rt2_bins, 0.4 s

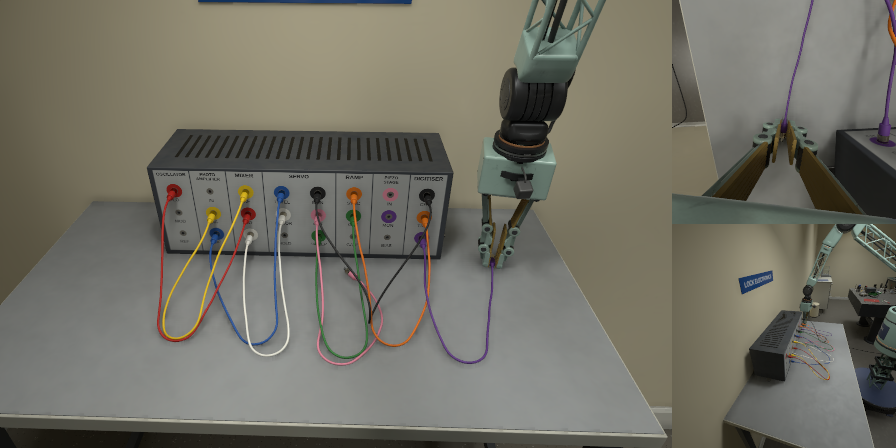R 792 -45 26, 5 -1 -100, 19 98 0, 12. Base. Camera -8 254 619, 84 2 -55, 3 -100 0

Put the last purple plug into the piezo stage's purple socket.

0 119 129 167 128 128 130 255 128 128 128
